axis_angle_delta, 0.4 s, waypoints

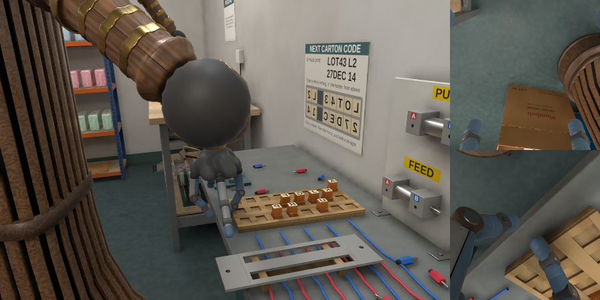R 381 -39 847, 0 0 -100, 98 18 0, 26, tips 0 -23 179, 146 0 158, 1 23 179, -146 0 157. L 211 743 1023, 0 0 -100, 93 -38 0, 195, tips 0 110 179, 110 0 179, 0 -110 179, -110 0 179. Base. Camera 413 -862 1271, -1 96 -30, 100 -1 -5

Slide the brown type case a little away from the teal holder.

right position: 0.4 -1.0 6.9; rotation: -0.02 0.02 -1.00 2.1; gripper: 4.8; thumb: 0.0 0.0 0.0; index: 0.0 0.0 0.0; middle: 0.0 1.7 0.5
left position: 0.1 0.0 0.0
base: 0.0 0.0 0.0
